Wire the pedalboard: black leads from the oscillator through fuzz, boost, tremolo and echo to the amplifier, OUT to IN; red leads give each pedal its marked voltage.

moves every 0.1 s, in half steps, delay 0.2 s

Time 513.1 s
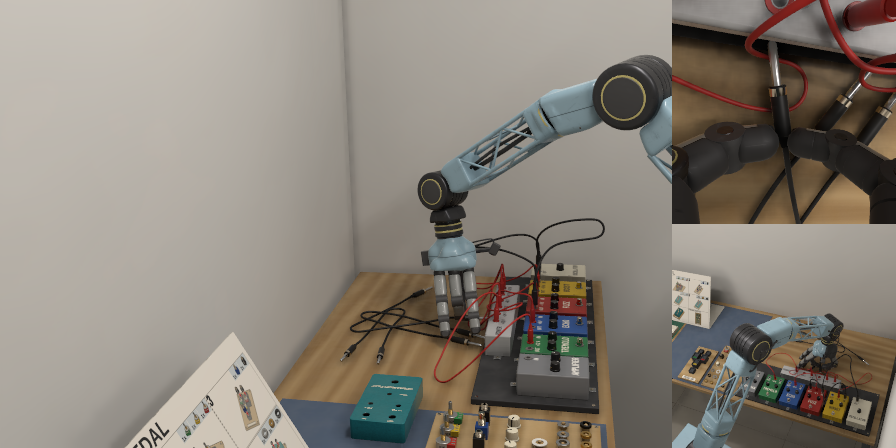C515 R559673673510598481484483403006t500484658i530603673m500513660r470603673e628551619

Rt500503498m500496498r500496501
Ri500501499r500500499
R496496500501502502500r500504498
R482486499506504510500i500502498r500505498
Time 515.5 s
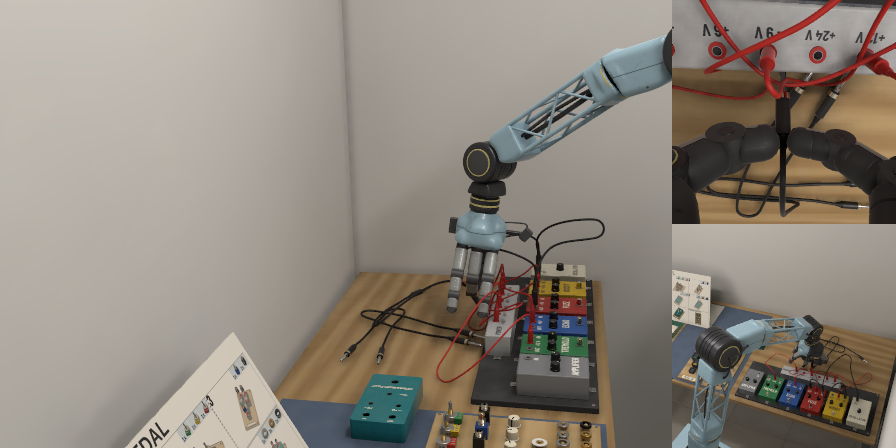C515 R564657664490599497474494404005t500485658i530601673m500513661r470602673e649532601

R500500500492498471500t500505497i500496502
R499500498492500471500m500492496r500497502
R499500498494500474500i500498501m500491495r500498501
Rt500506497m500490495
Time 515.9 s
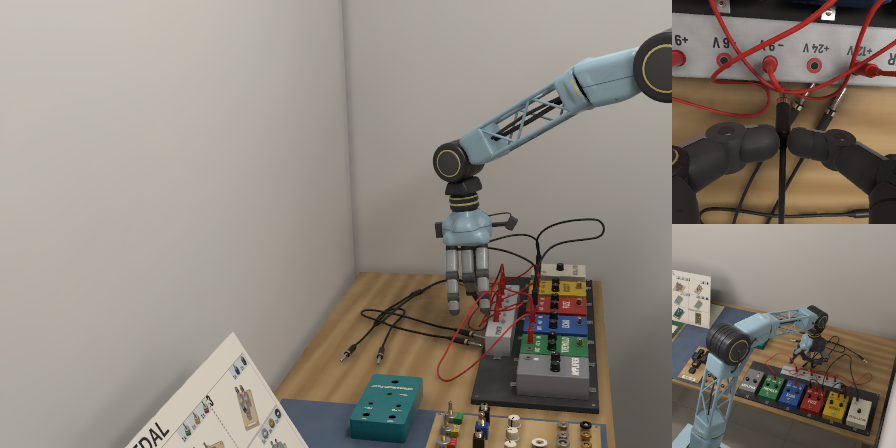C515 R565656664513599491474494404005t500484658i530596675m500512661r470597675e638539605

Rt500504498m500493496
R502500499499500498500t500503498i500501500m500495497r500501499
R500500500i500504498r500504498
R500500500500500500500i500505498r500506497
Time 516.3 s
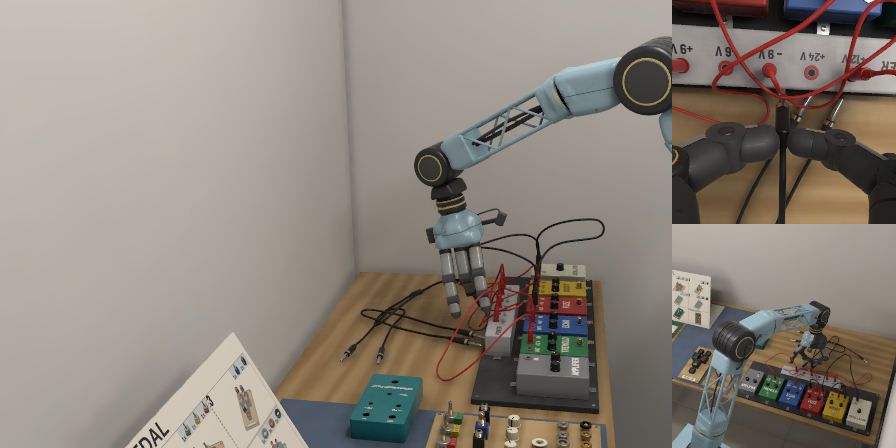C515 R565656664524596488473495404005t500484658i530595676m500512661r470595676e632543607

Ri500505497
hold
Ri500503498m500494497r500503499
R494498502t500505497i500501500m500491495r500501500
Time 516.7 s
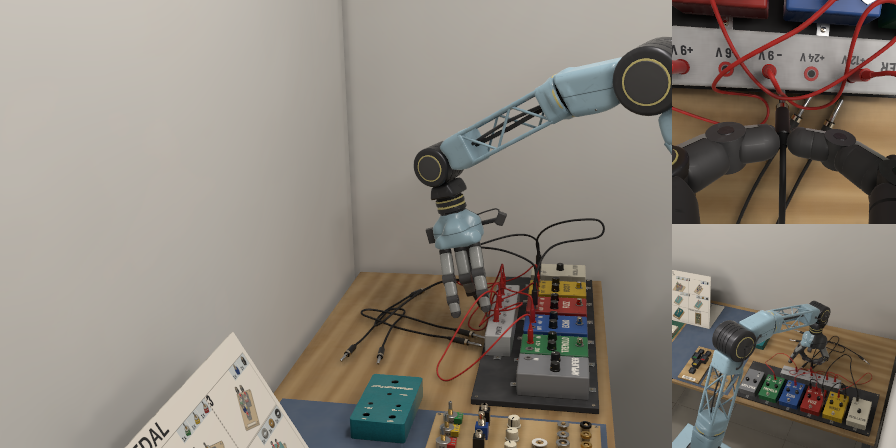C515 R565656664524596488473495404005t500484658i530599674m500512661r470599674e632543607

R486498504t500506497i500498501m500490495r500498501
R479494507i500496502r500496502
R474488511i500495503r500496502
R477480512i500496502r500496502
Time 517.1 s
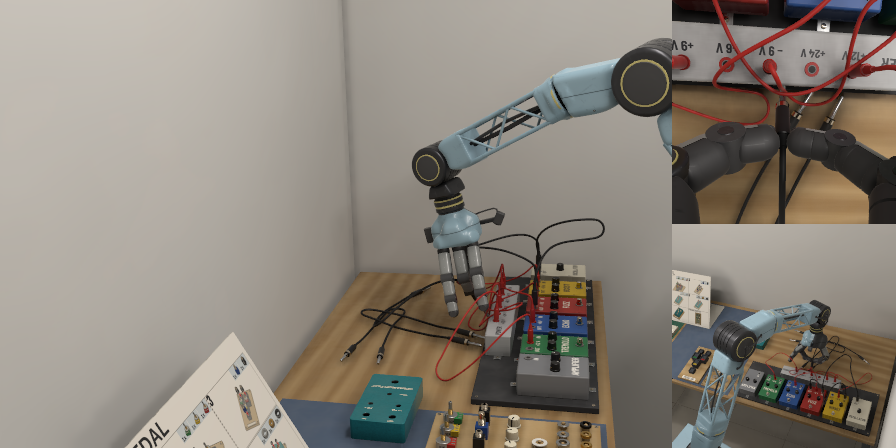C515 R564656664524596488473495404005t500484658i530601673m500512661r470601673e631544608

R480474510
R489478505
R496490502
R498498501
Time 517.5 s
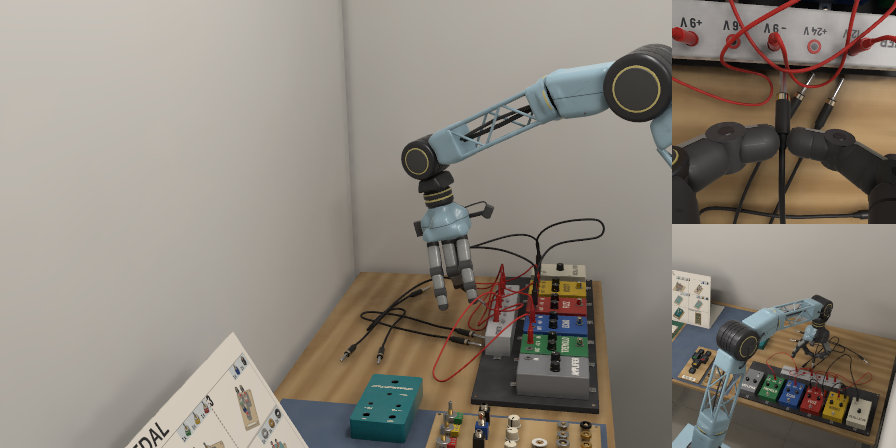C515 R559652666524596488473495404004t500484658i530596676m500512661r470597676e629546609

hold
hold
hold
R488500503504500514500
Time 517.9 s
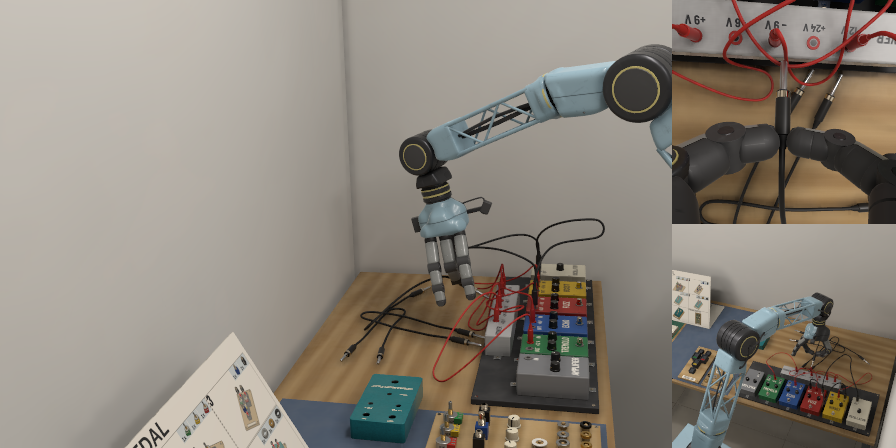C515 R558651667524596488473495404004t500484658i530595676m500512661r470596676e628546609

R477504503507500527500
R485510500510500535500t500507496i500499500m500489494r500499500
R497522497511502537500t500508496m500487493
R517530495509502533500t500509495m500486492
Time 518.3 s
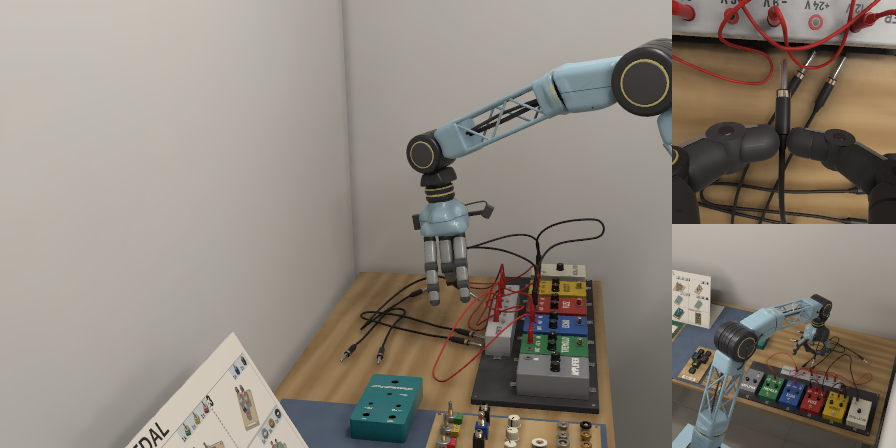C515 R555652667512599491474495404004t500484658i530595676m500512661r470596676e632543608

R534534493508502529500t500510494m500484490
R536522492505500517500t500512493m500482489
R529504492t500513492m500480487
R524496494499500498500t500511493m500482489r500499500
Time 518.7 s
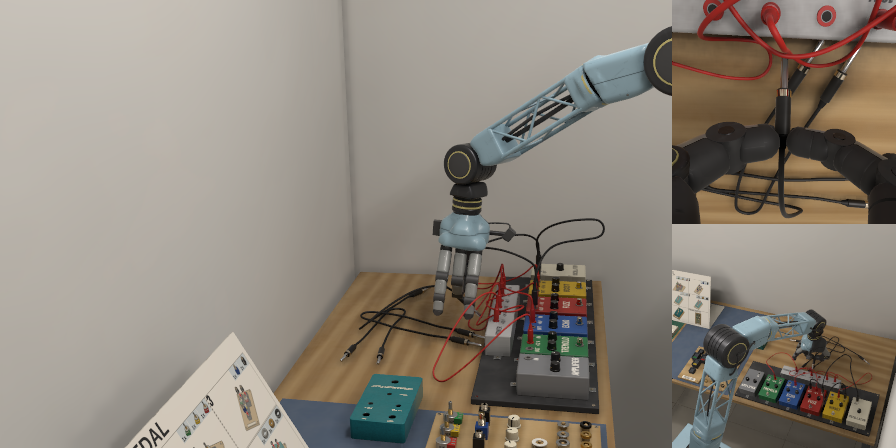C515 R559659666490599498474495404004t500484658i530594676m500512661r470595676e644536605

R524492494497500493500t500508496i500499501m500488493r500498501
R518490497496500486500t500507496m500490494r500499501
R512492497495500483500e478510498
R507494497493500479500i500501500
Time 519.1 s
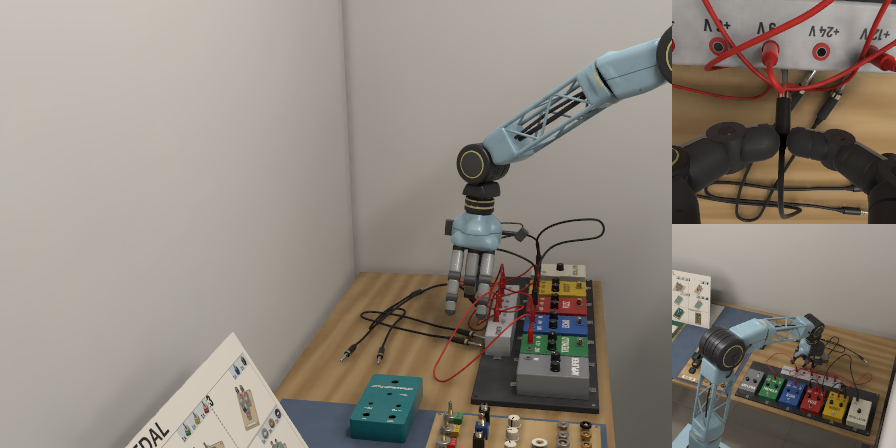C515 R564658664492600497474495404004t500485659i530594676m500512661r470594676e648533603

R504496498494498474500
R500500500493498473500t500505498m500493497r500501499
R497504499494498474500t500506497m500491495
R498502501495498483500t500507496m500489494
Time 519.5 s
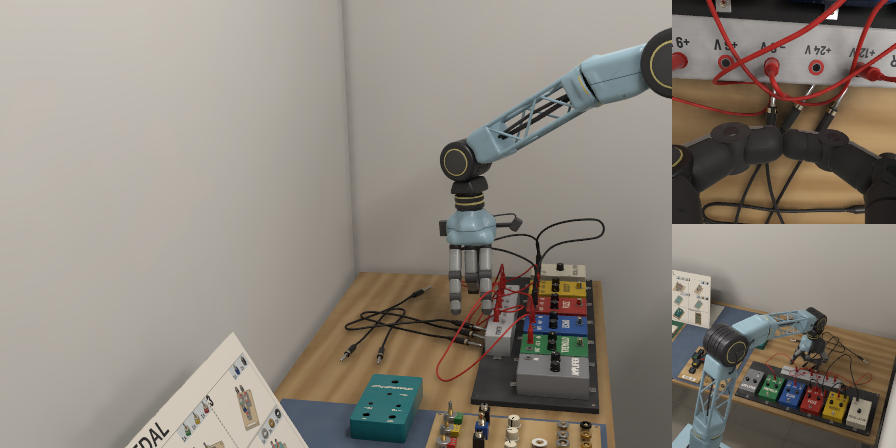C515 R566656664508599493474495404000t500488657i530595677m500507658r470594677e642536604

Rt500509495m500487492
Rt500510494m500485491
Rm500485491
hold
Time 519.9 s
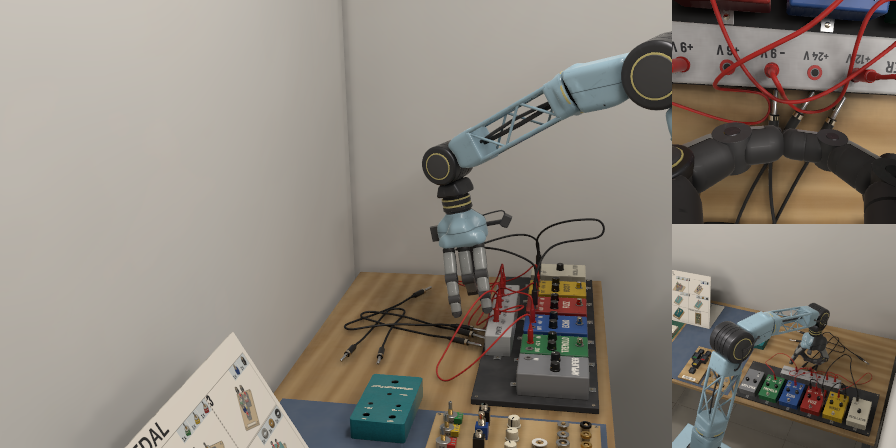C515 R566657664518598490474495403000t500489656i530595676m500506658r470595676e635541606

hold
R486502504499500503500t500508495i500503498m500487492r500503499
R469506509495500504500t500501498i500514492m500496497r500513493
R460520514492500506500t500494501i500524486m500507501r500519489
R459534517490502508500t500497501i500521487m500505502r500522486
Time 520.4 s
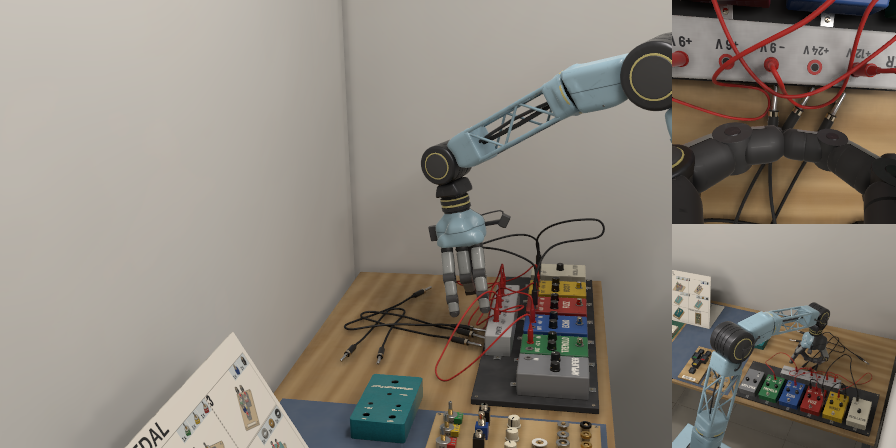C515 R564657665517598489474494404000t500489656i530596676m500506658r470596675e635541607

R471544514491502510500t500497501i500516489m500506502r500519486
R487550510493502509500
R498542505494500507500i500505496m500502501r500507495
R500530504i500505496
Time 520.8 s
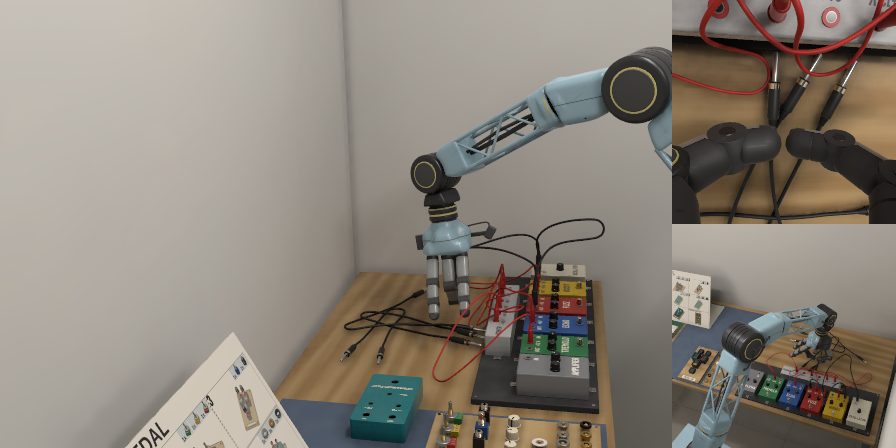C515 R556665668512598482474486405003t500485657i530618663m500512659r470620660e629547614

R499516503499500503500i500504496
hold
Ri500503497
Ri500503497
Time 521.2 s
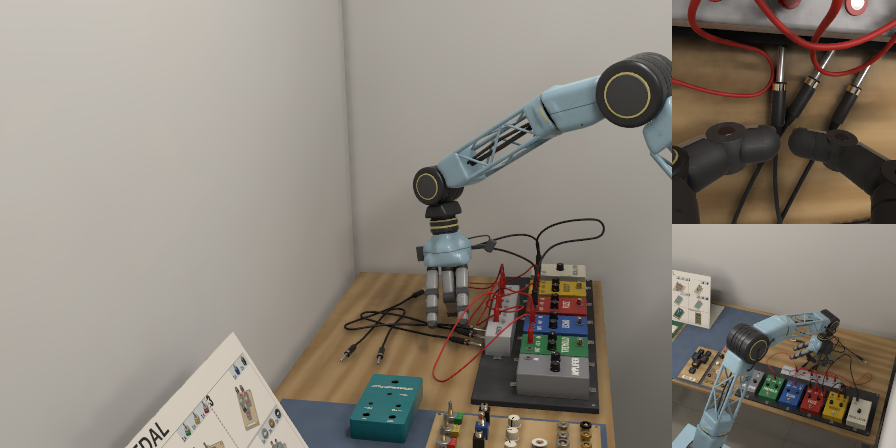C515 R556670668510598480474483405005t500485657i530622660m500513660r470625657e628549617

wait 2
R502502499501502502500i500503497
R503506501502504506500
R503508501503504507500
R503510501503504507500i500503497
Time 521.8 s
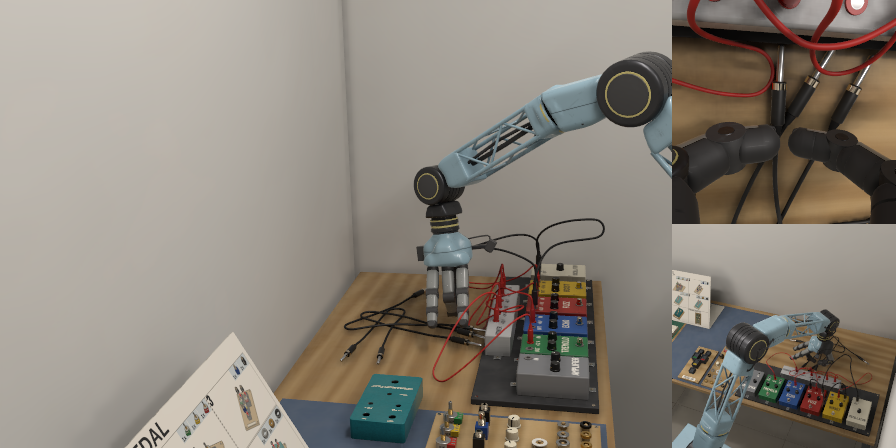C515 R556670668509598480474483405005t500485657i530620661m500513660r470625657e629549617

R502510499503504507500
R502510499503504507500i500503497
R500510500502502506500i500506494
R500512500
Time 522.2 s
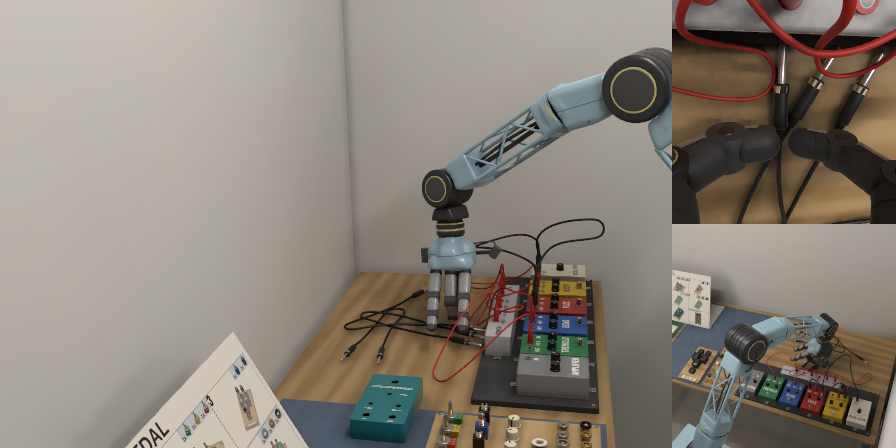C515 R556673668503598482472484405005t500485657i530618662m500513660r470625657e631547616

R500512500
R500512500
R500512500
R500510500
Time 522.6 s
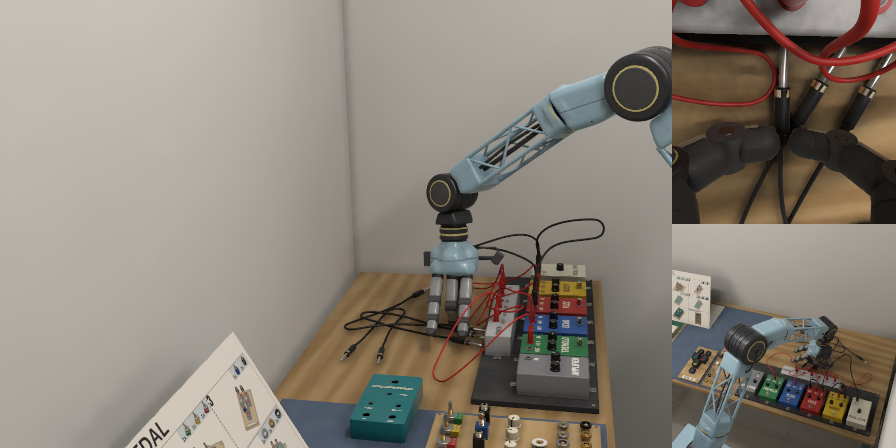C515 R556675668500599483471484406005t500485657i530619662m500513660r470625657e631547616

hold
R500498500
Rt500500501
hold
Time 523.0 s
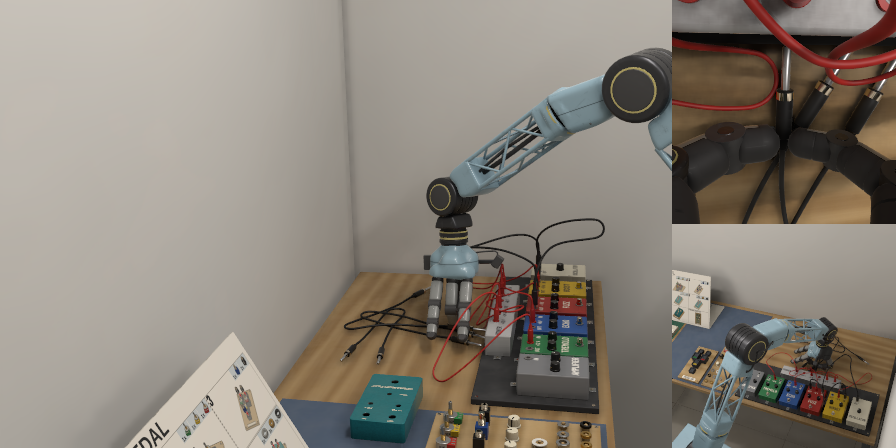C515 R556677668500599483471484406005t500485657i530619662m500513660r470625657e631548617

hold
R500500500
hold
R502502499
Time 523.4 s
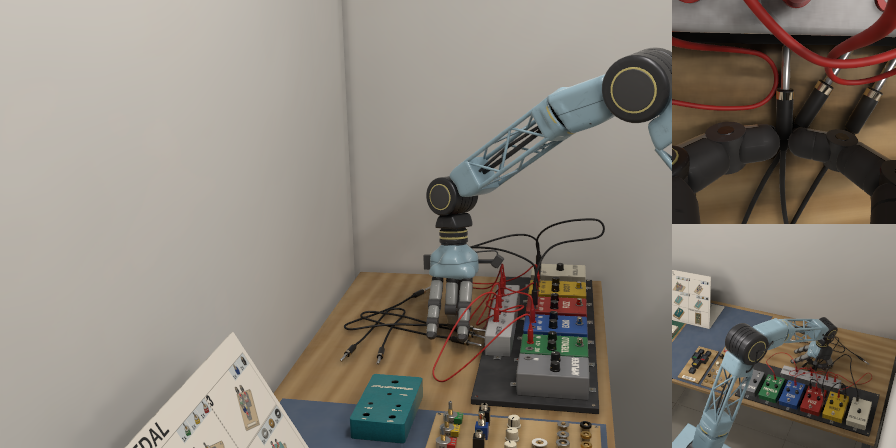C515 R556677668500599483471484406006t500484658i530619662m500513660r470625657e631548617

R502506499
R500508500
R500500500
Rt500500499
